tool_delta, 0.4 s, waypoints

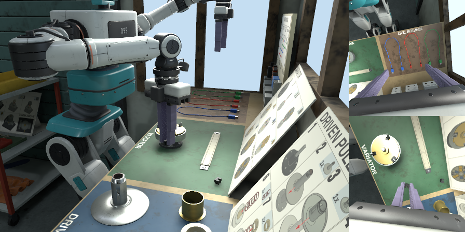R -19 333 711, 0 100 -1, 73 -1 -68, 17. L 205 136 1254, 0 100 0, 33 0 94, 128. Base. Camera 1217, 0 35 94, 100 0 0

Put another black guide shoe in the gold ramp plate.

R538448482501500554483 L500500500 B500500500
